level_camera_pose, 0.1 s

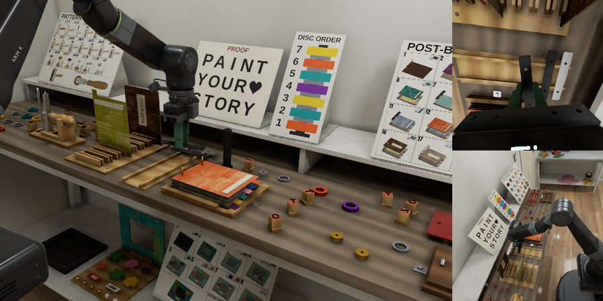R -112 397 1055, 0 100 0, 38 0 92, 21. Base. Camera 462, 1 37 93, 100 -2 0
R472599514500600500538500592021 B500500500

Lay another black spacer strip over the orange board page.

R473595507500600500513500599000
